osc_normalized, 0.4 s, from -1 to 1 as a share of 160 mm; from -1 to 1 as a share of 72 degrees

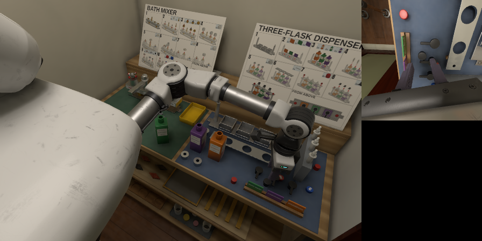R 551 -435 89, 0 -1 -100, 99 14 0, 37. Camera 97 -315 676, 66 30 -69, 40 -91 -1

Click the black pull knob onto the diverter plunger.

[0.010, -0.005, -0.187, 0.001, 0.003, 0.000, 0.32]
